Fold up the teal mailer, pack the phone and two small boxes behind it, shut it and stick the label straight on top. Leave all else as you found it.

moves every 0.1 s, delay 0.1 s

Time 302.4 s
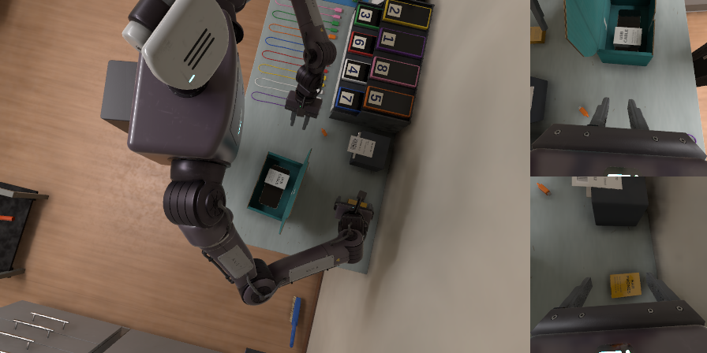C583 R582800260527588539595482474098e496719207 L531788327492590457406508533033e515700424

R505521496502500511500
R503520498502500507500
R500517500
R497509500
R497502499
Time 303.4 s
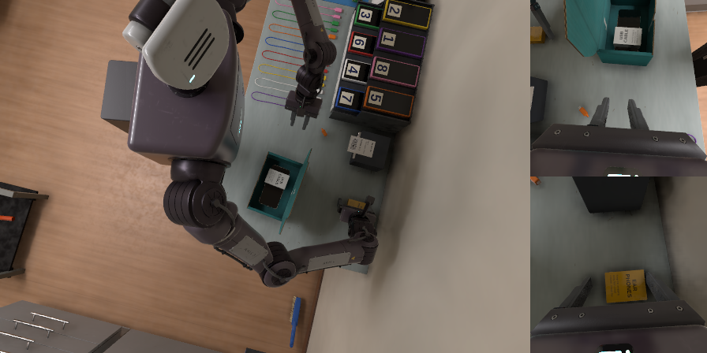C583 R584812259514590542596497474093e507720217 L531788327492590457406508533033e515700424

hold
hold
hold
hold
R496487500498500495500
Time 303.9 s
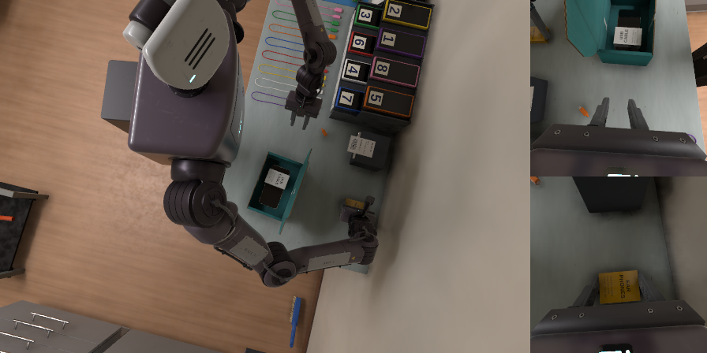C583 R584812258514590542596497474069e507720217 L531788327492590457406508533033e515700424

R491474498497500490500
R481467488497498489500
R475465478497496491500
R471471467497495496500
R470480460498494500500
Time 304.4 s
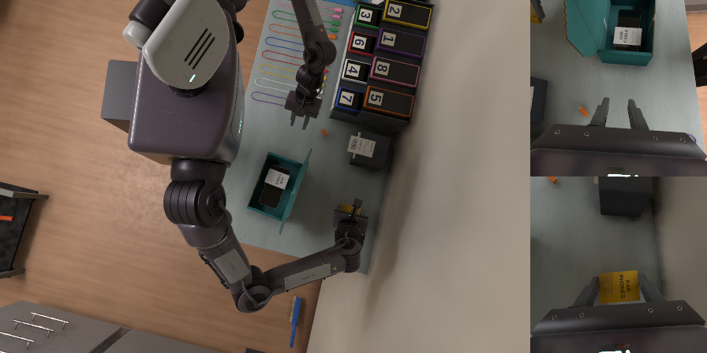C583 R576797251526589538596481478069e492716203 L531788327492590457406508534033e515700424

R471485459498493502500
R473487462498493502500
R478490470499495502500
R483492480499497502500
R491495490499498501500
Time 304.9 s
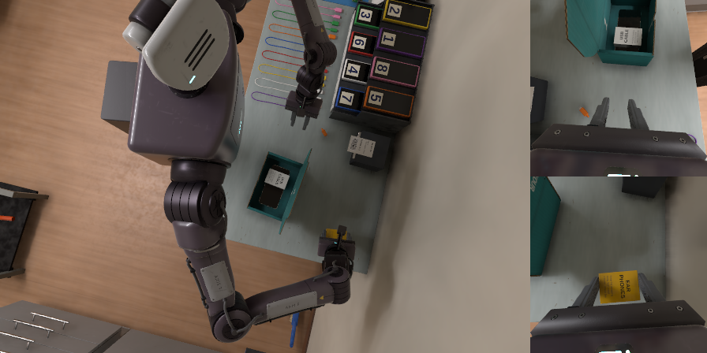C583 R562790231519591537598484489069e480704190 L531788327492590457406508534033e516700424

hold
hold
hold
hold
hold
R498499501
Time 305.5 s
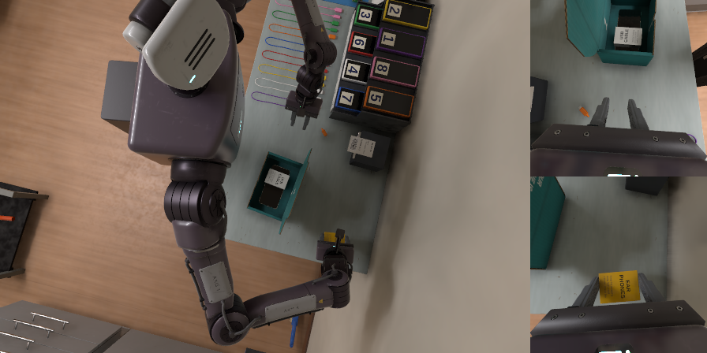C583 R561789230518591537598484490069e479702189 L531788327492590457406508533033e516700424

R498499501
hold
hold
B497500499
B489499494
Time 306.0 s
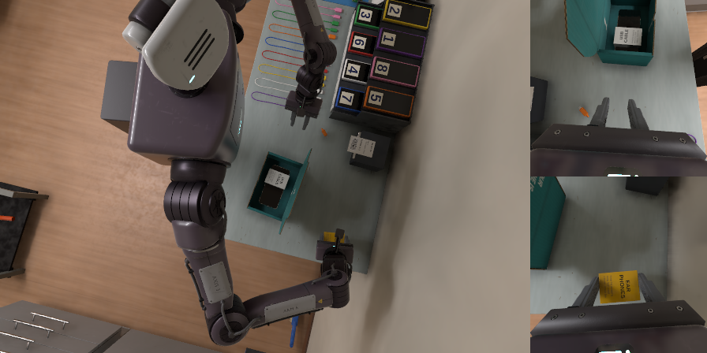C583 R561789230518591537598484490069e479702189 L531788327492590457406508534033e516700424

B477498488
B465497482
B455496477
B447496472
B441496469
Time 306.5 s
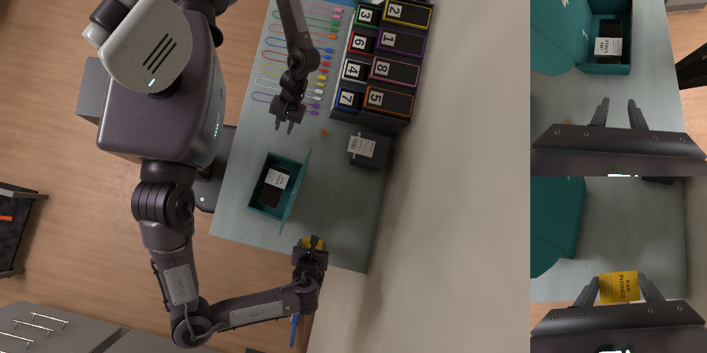C583 R538789224521591535597484484069e457702188 L514788322489590457408508539033e506700421

B438496468
B437496468
B438496468
B442496469
B448496472
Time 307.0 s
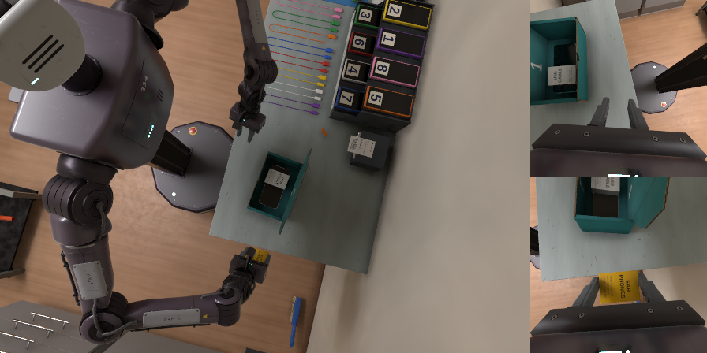C583 R491789216525591533595484472069e408702191 L480788316484590459414508550033e485700415

B456497477
B465498482
B477498488
B489499494
hold
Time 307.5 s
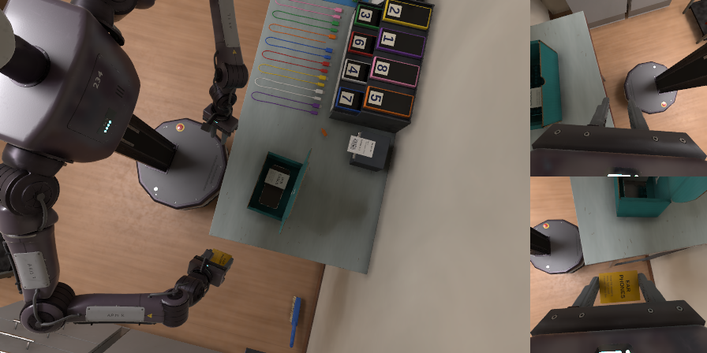C583 R464789214528591531592484465069e376703196 L460788315481590460418508557033e471700413

hold
hold
hold
hold
hold
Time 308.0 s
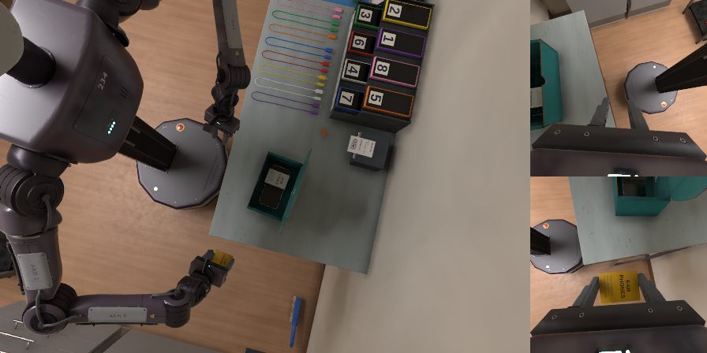C583 R465789214527591531592484465069e375702196 L462788315481590460418508557033e471700413

hold
hold
hold
R501499503499500500500 L502499501
R507499513495500499500 L514496502501499498500
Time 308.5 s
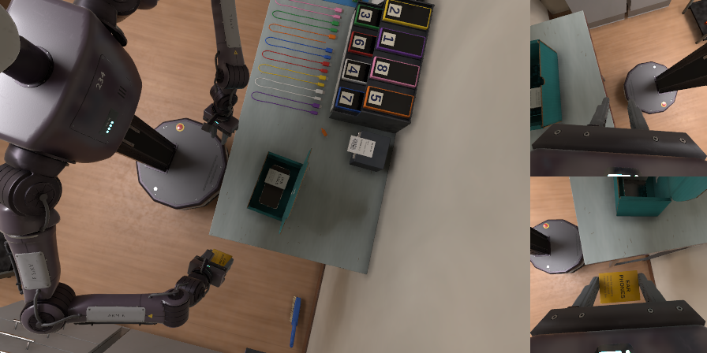C583 R465789214527591530592484465069e375702196 L461788315481590460418508557033e471700413

R514500525491500499500 L529492503503498497500
R522501536488501499500 L545489505504497496500
R528501543486501499500 L557486505505496495497
R531500546490500499500 L562485505506496494500
R532499546495500500500 L563485505506496494500
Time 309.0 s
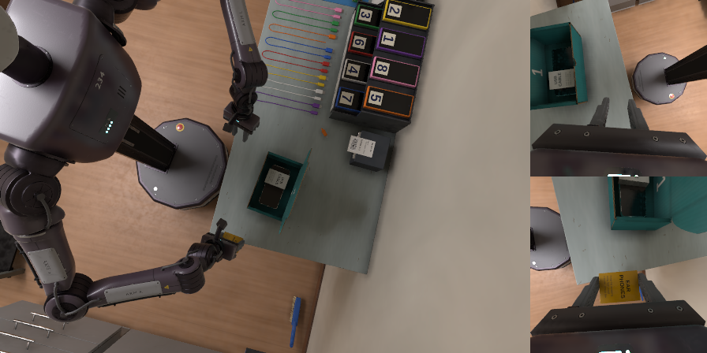C583 R476790231529595512592476469069e383710200 L484783316489593466416510553033e475697410

R533499546502501501500 L563484504506495494500e516488483
R533498546509501501500 L562484504506495494500
R533497546512500502500 L562483503505496494500
R534498545513500502500 L560484500503496496500
R534500545514500502500 L554485489496494504497
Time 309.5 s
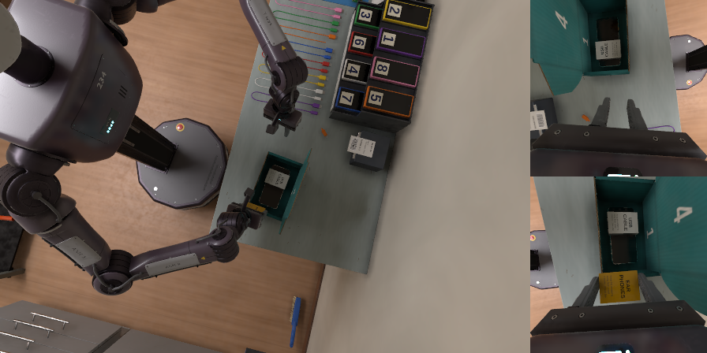C583 R495790256526594523592482466069e404720213 L519774318502597475413514547030e483691401

R532505542513500502500 L543488477489494512500e515494460
R522524526509500503500 L530491472484495515500e514497457
R509541509504500502500 L519493472483496516500
R501540500501500501500 L509494478486496513500
R498530498501500501508 L504495484491497508500
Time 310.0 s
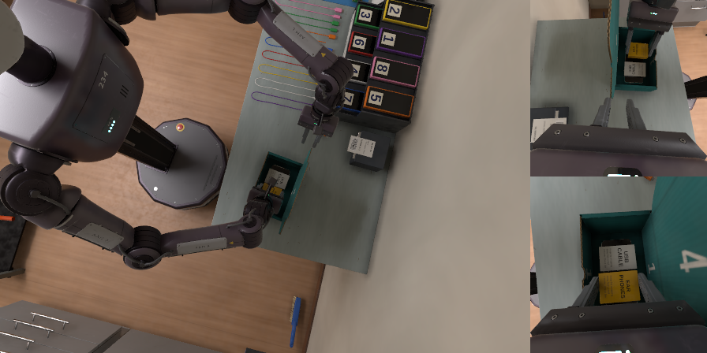C583 R508802271522590538593493464069e421722228 L539770306482586453407501537027e490689380

R498514498 L500497493495499504500
R498503499
hold
hold
hold
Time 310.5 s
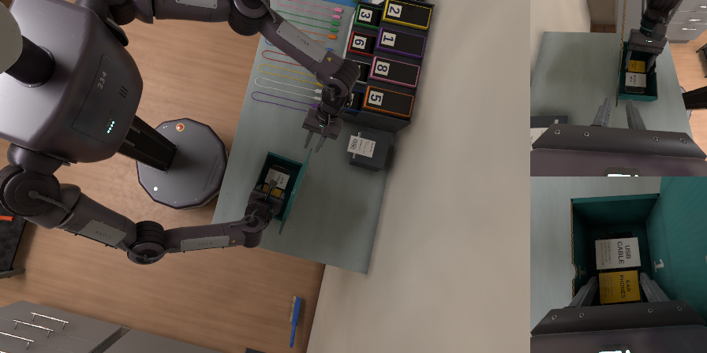C583 R508808271521590539593494464077e423722231 L540769303478582447407498536027e491689373

hold
hold
L497499500
R498499500
hold
R498499499
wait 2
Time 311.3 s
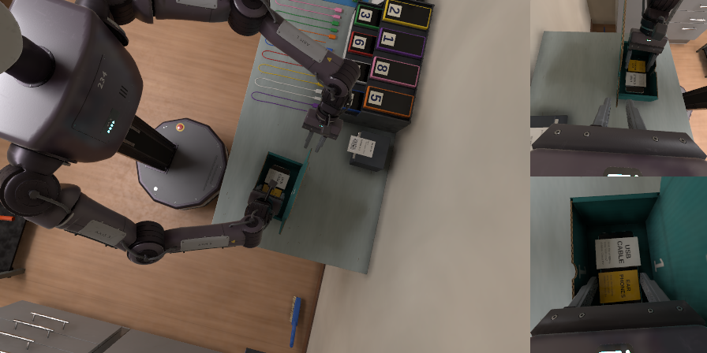C583 R508808270521590539593494463077e423722231 L540769303478582447407498536027e491689372

hold
R498483500499500499500 L496504497
R497465500499500498493 L495509494
R496449498499501497500 L493511492500499500500
R496439496497503496468 L493511492
R496434492495506494500 L494509493
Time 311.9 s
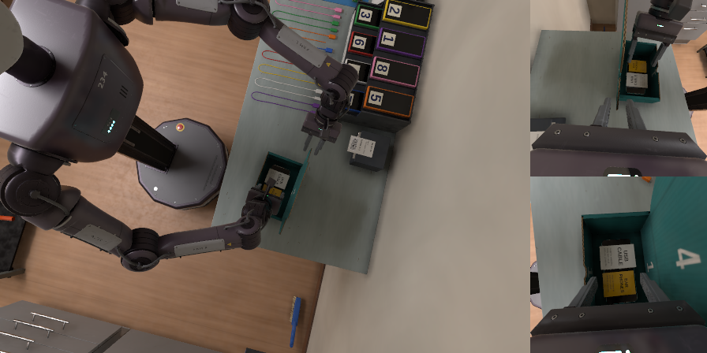C583 R507795270524590537592491463077e419722225 L539773300478582447406498535027e490691370

R495433488493508493460 L496507495500500499473
R495433486492510492460e496483479 L497504498
R498434487492510491460e505470475
R509439494492507491461e519458478
R523448504492504491500e532452489
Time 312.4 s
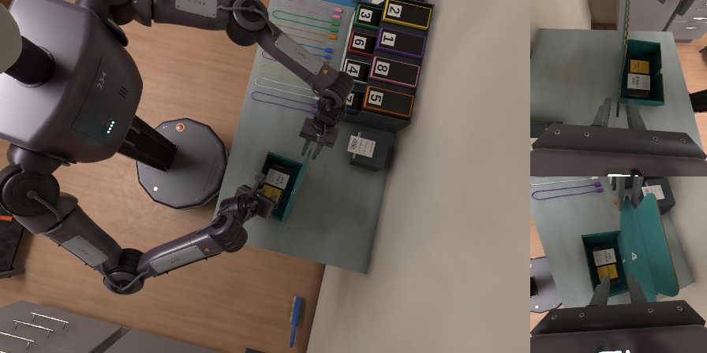C583 R506758264542589521583472451024e414713212 L538776298479582447406499535025e490693368

R541467517493499492500e540462508
R553487527494495494500e543480527
R556499530495493495500
R550505528496493495500 L497499501
R529515517e515505524 L496500501
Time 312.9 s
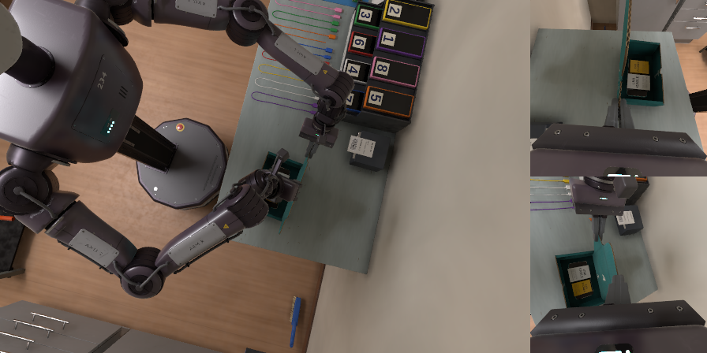C583 R529744273553584511579456458000e434697219 L538776298479582447406498535002e490693368

R508522506499499498500 L496502501499500498500
R498517500 L495502501
hold
hold
hold
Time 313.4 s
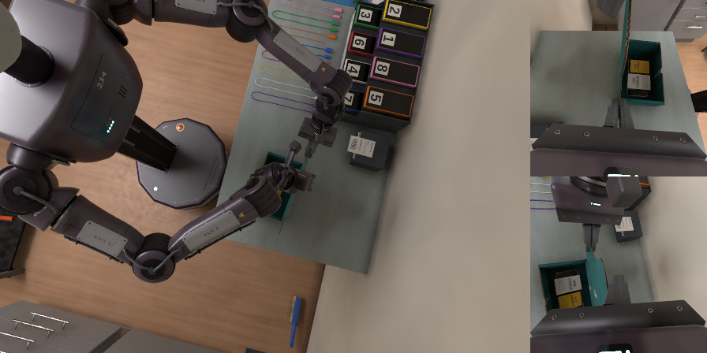C583 R536751278555583511579452462000e437699224 L538776298480582446406501535002e489694370

hold
hold
R499499500
R500499499
hold
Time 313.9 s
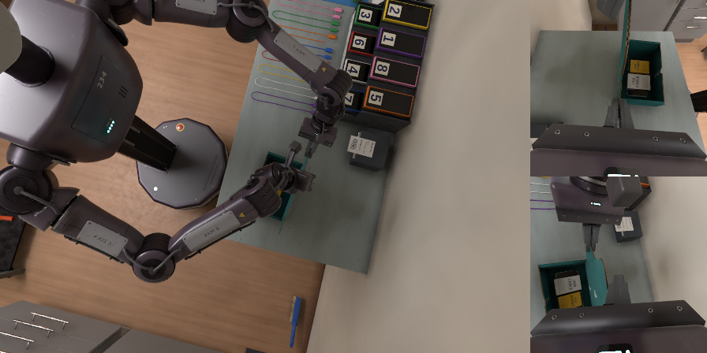C583 R537751278555583511579452462000e437699225 L538776298480582446406500535002e489693370

hold
hold
R495500502
R491499503
R488499503
R487499503
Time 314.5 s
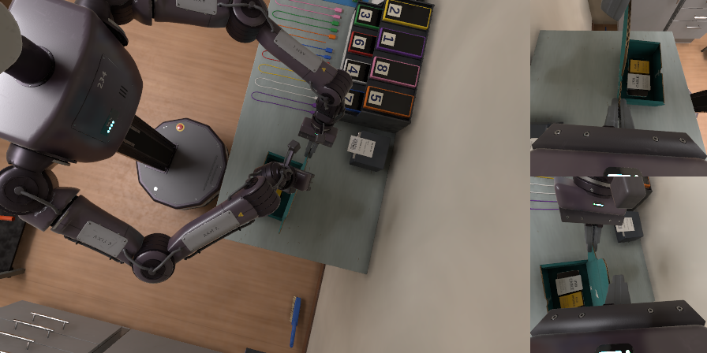C583 R535751278555583511579452462000e437700224 L538776298480582446406500535002e489693370

R486501504
R485503505
R485506506
R485509505
R486514504
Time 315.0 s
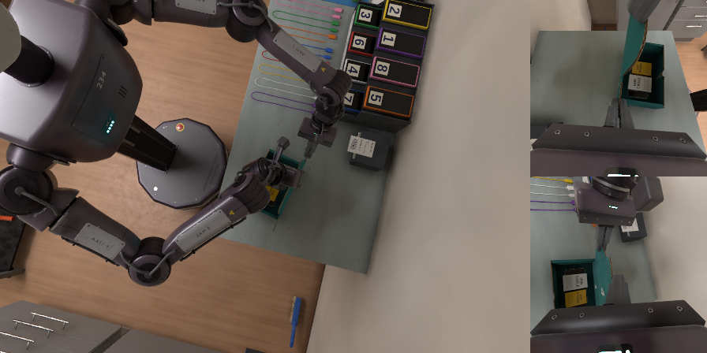C583 R528752281556582511579451462000e434702222 L537776298480582446407501536002e489694370

R487517503
R489518502
R492520501
R495521500
R497520499
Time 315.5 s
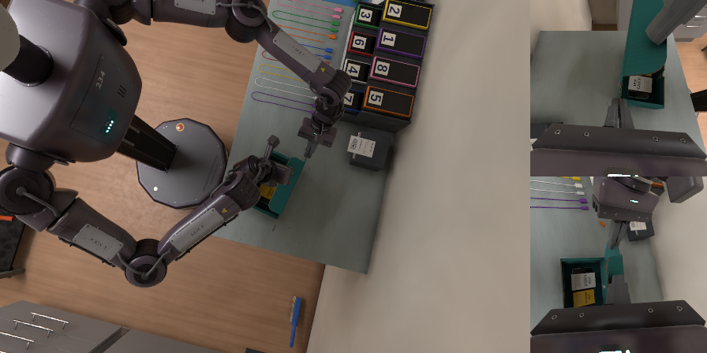C583 R523758283556582512579452462000e430706221 L537776298480582446406501535002e489693370

R499518498
R501513497
R502496497
R503478495500500501510
R508468485502499502507
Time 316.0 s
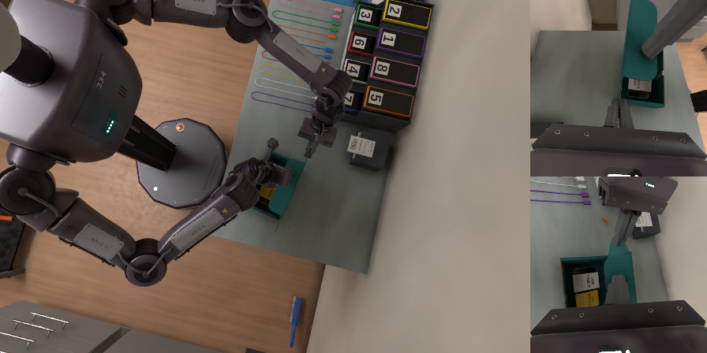C583 R522764283555583512579452462000e429707221 L538776298480582446406500535002e489693370

R509470473504498504512
R499483460508497507500
R486496451511497509511
R480502446511496509500
R479503447511496509516
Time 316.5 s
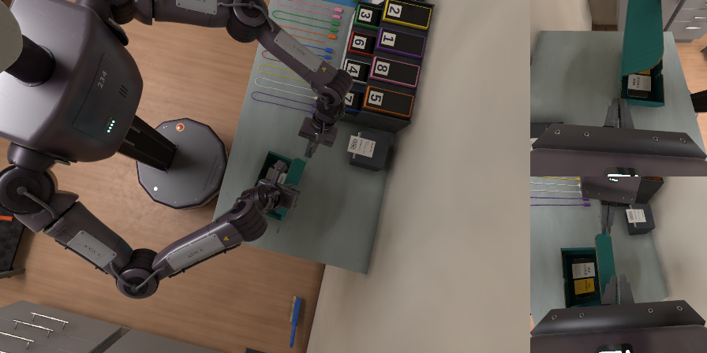C583 R523753266546586523585465461012e426702213 L538776298480581446406500535002e489693370

R479503448512496510500
R481506451512495510506e497485490
R487517459512495510500e509481498
R493528469511496510500e523481509
R499529483508498507500e528486516
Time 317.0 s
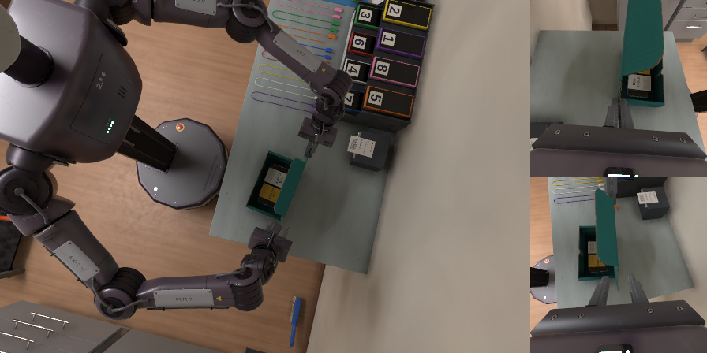C583 R513758238527585546593490463034e420695205 L538776298480582446406500535002e489693370

R503523494505499503500e526493518
R502512499e518497513
hold
R498499501
hold
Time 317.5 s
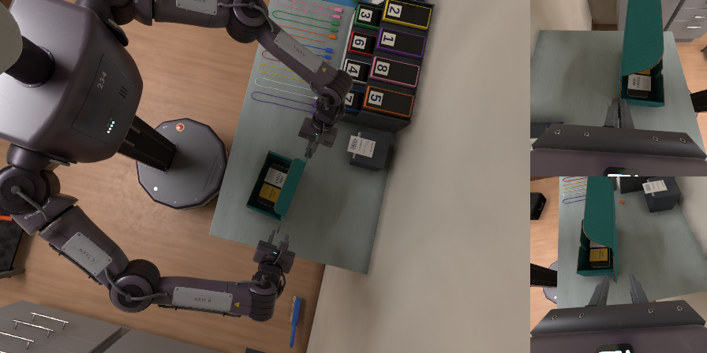C583 R514768233520582554594500466034e429692210 L538776298480582446406500535002e489693370

R498501502500500501497
R499505505
R500509509500501500500
R500513512500502500491
R499514513500502500491
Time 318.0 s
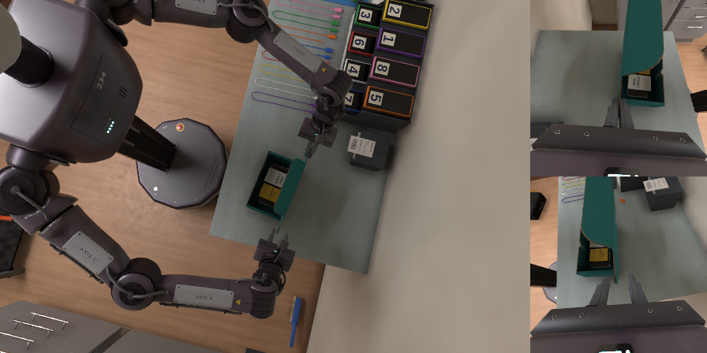C583 R514770235520582554594500465031e429693212 L538776298480582446406500535002e489693370

R499511511
R499508507500501499478
R499504504
hold
hold
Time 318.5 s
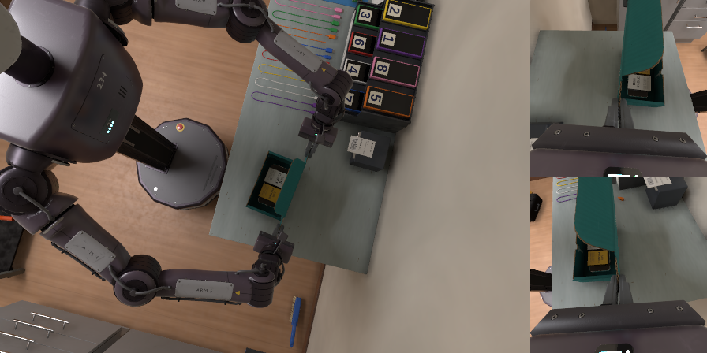C583 R514776239521582553593500463003e428697213 L538776298480582446406500535002e489693370

R498500502500502500500 L496502501500498500500
R496502503500511501500 L494503502500490500500
R494503505500521501500 L493503502500481500500
R492503506500526500500 L491503502500476500500
R493503506500527500500 L491502502500474500500
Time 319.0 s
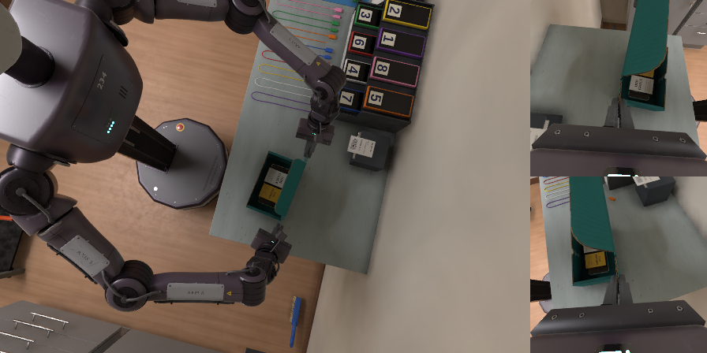C583 R513776239530582549586500448002e420701208 L537776298489582444402500521002e487697380

R495503507501527500500 L491502500500473501500
R496503507501528501500 L492502500500473501500
R496502507501528501500 L492502499500473501500
R497502508500527501500 L492502498500473501500
R497502508500527501500e495509504 L493502498500473501500e492509504
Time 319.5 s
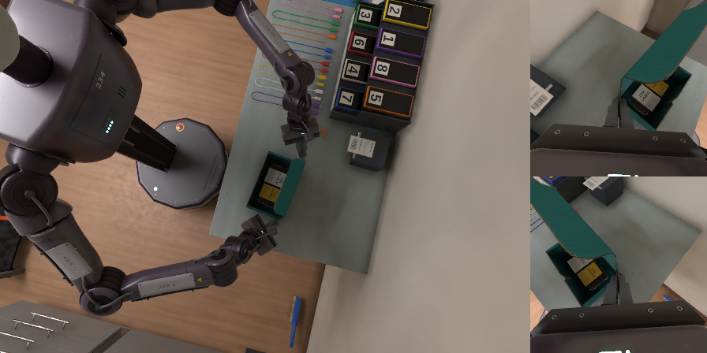C583 R510776242551582528548500413002e403709204 L533776298518582445405501470002e478706397

R498502508501527500500 L493502497500473501500
R499502508501526500500 L494502496500474500500
R499502508500526500500 L494502496500474500500
R500502508500527501500 L494502495500473501500
R501502508501527501500 L495502495500473501500
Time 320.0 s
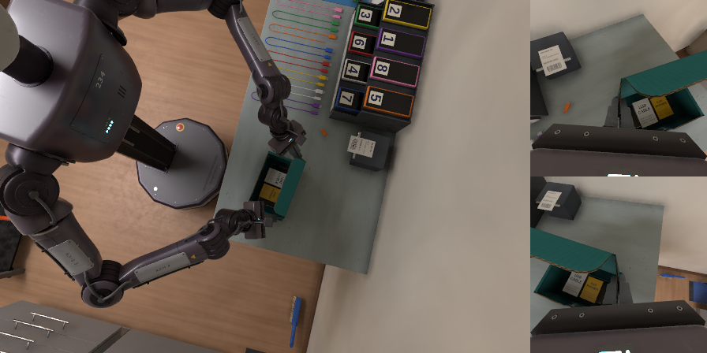C583 R510776246558582499500500400002e402715207 L530776296542582461431501427002e473712397

R501502507501526500500 L496502494500474501500
R501503507500524499500 L495502495499476499500e498513476
R495505508498515493500e507497500 L491505499497485494500e502499496
R488508508496505488500 L486508503495495488500
R484511508495500486500 L483511505494500487500
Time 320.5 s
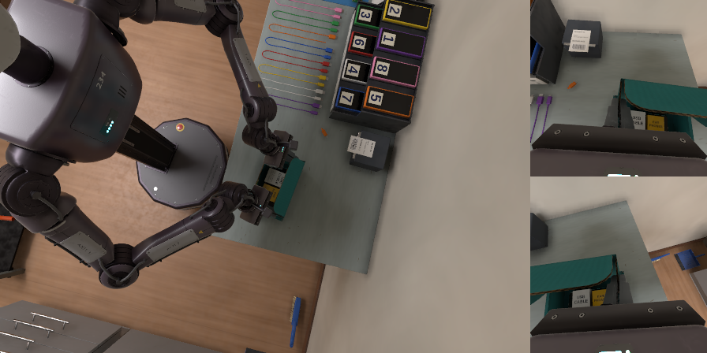C583 R509776250556579473457500410002e406721215 L527777294559579481469500405002e472718389

R484513508495499486500e512477487 L483513505494500487500
R486515507495499487500e519484498 L485515505494500487500
R486517507495499487500e527490509 L485517505494501487500
R487518506495499487500 L486518505495501487500
R488519505494499486500 L488520505495501487500e504508463
